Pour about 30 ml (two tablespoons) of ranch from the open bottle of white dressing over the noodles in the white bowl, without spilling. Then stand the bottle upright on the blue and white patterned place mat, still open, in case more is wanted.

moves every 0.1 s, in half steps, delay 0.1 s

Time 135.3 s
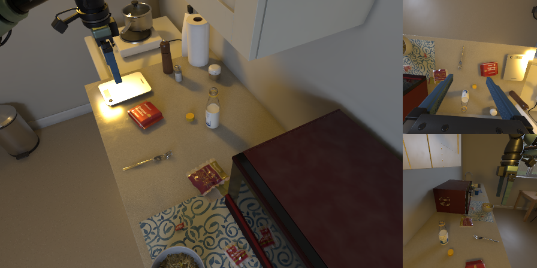C551 R439613396500600500455500589080e370578386

hold
R502502501500502500500
R502504501502504501500
R505508503505508503500
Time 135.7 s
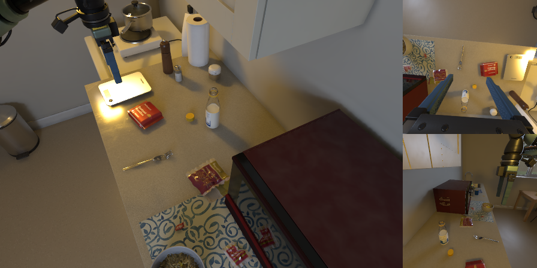C551 R439613396500600500456500590080e370578386

R509514505509512505500
R510520506510518506500
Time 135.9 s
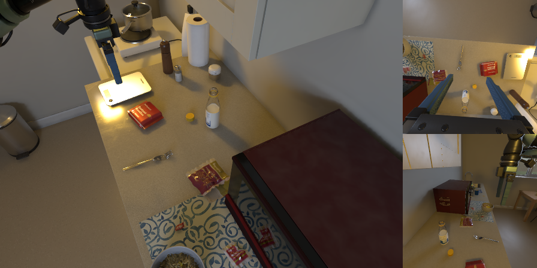C551 R439614396499600502458498591080e370578386

R514524508513524510500
R517528510515526511500
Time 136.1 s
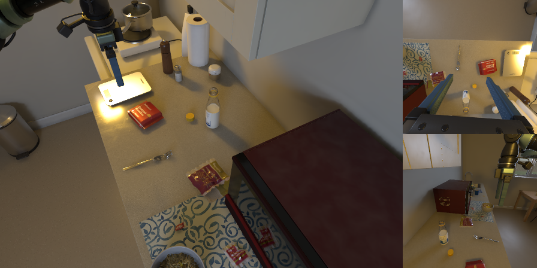C551 R440616397497600506464494593080e372578386

R517530510517528510500
R519532511517530510500
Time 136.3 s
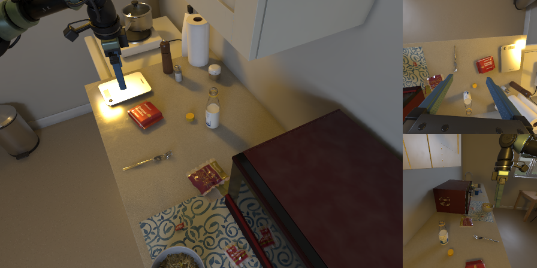C551 R442619398494599512474487596080e375579385

R519532511517530510500
R520530509517530510500e518500496
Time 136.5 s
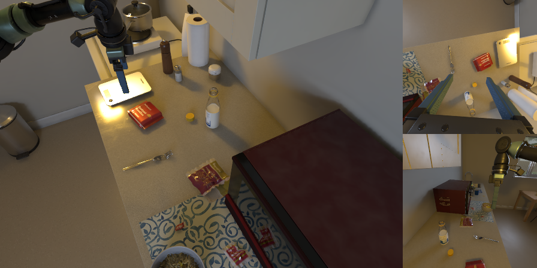C551 R444623399491598519486479597080e377580385

R521530512517530510500e516498495
R521530512517530510500
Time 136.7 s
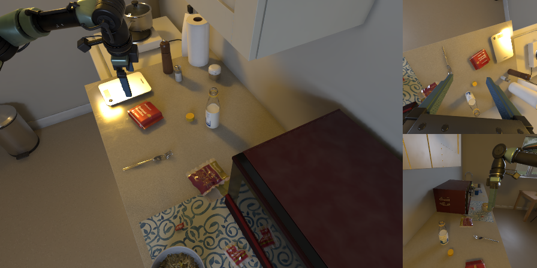C551 R447627400490595529501471596080e380580385

R519530511517530510500
R522530510517530510500
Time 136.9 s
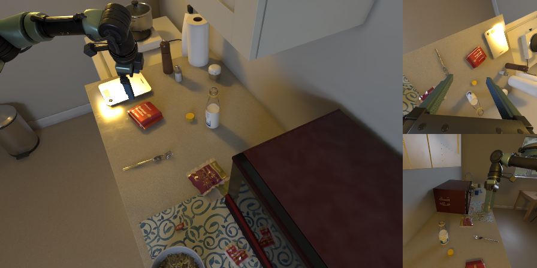C551 R449629401490593535510466594080e381580385

R522530510516530512500
R522530510516530512500
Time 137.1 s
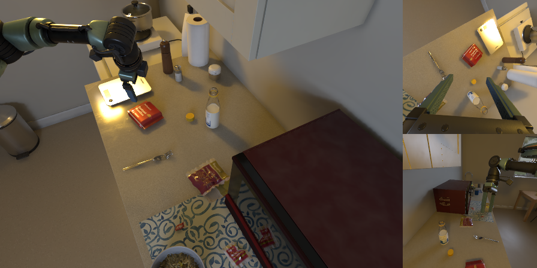C551 R452634403491590543526460588080e384582385

R522530510517530510500
R522530510517530510500
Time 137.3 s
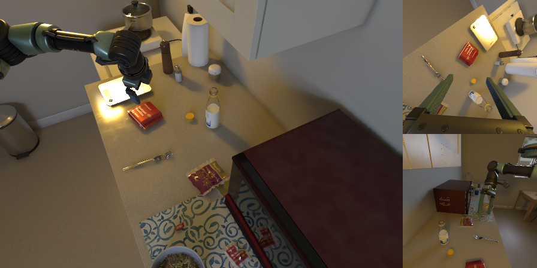C551 R454636404492587549535457583080e385583384

R522530510517530510500
R525530509517530510500e511502497
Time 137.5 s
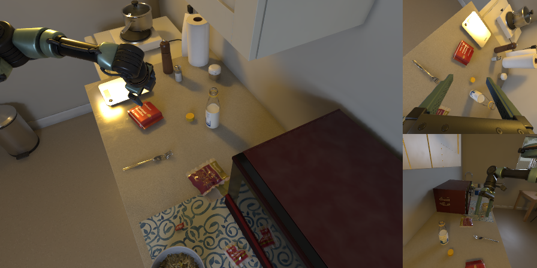C551 R456640405494583555546453575080e386584384

R525530509517530510500
R523528508517530510500
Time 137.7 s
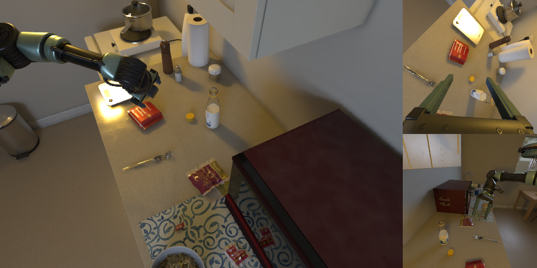C551 R460644406499578563559450564080e388584384

R523530508516530512500
R523528508516530512500
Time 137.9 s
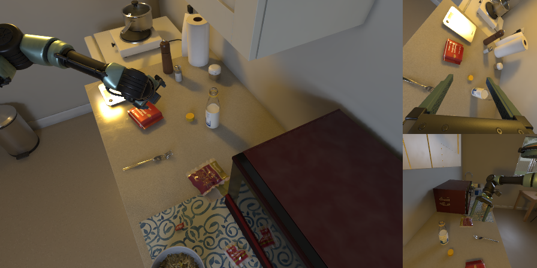C551 R462647407503574567568449553080e389586384

R525528509517532510500
R526528508517530510500
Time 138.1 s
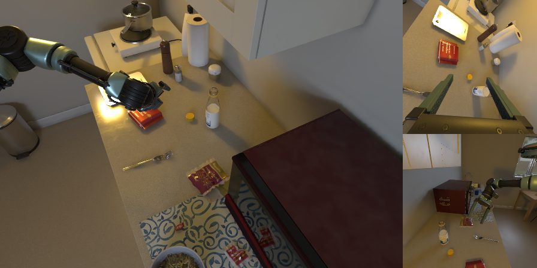C551 R464650408507571570574449544080e390586384

R526530508517530510500
R526530508517530510500e508506498
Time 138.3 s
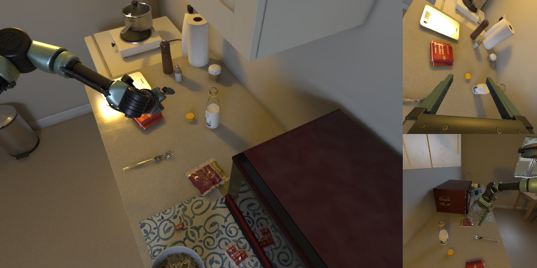C551 R467653409513566574580449532080e391588384

R526528508517530510500e508504498
R526528508517530510500
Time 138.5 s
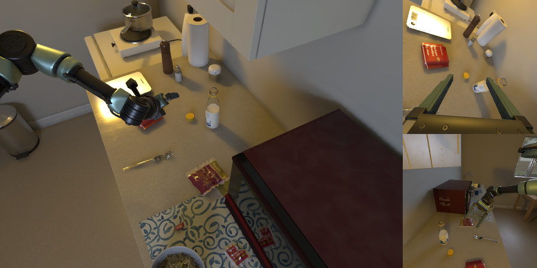C551 R470656410519562577585451519080e392589384

R524530507516530512500
R526528508516530512500
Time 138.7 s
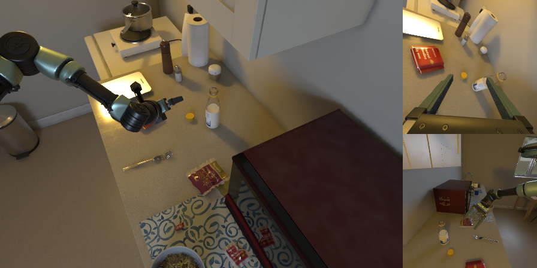C551 R473659411525557578588454505080e393590383

R527528509517530510500
R527530506517532510500
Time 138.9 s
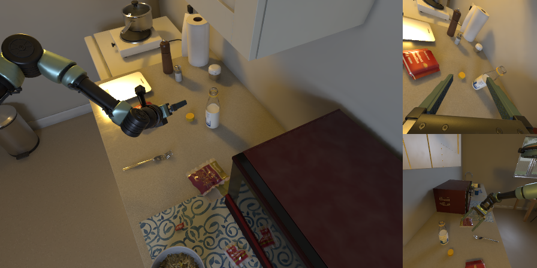C551 R476663412532553578590458492080e394591384

R527528506517532510500
R526528508517530510500
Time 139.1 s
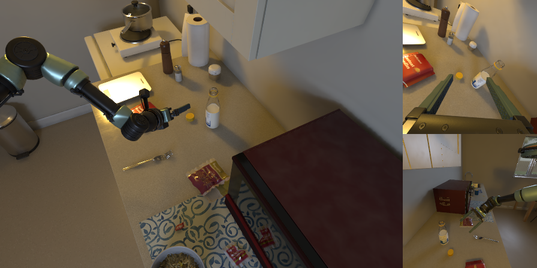C551 R479666413539550578590463478080e394593384

R526528508516530512500e497526505
R528528507516530512500e493534508
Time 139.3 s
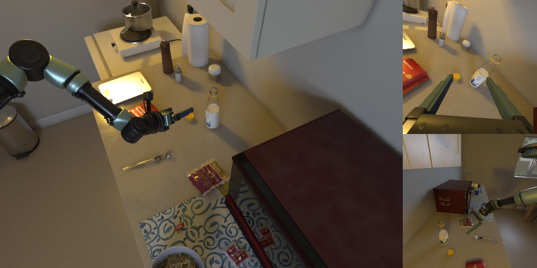C551 R482670414548545575588470462080e394597384

R527526509517530510500e484542512
R527526509517530510500e482538511
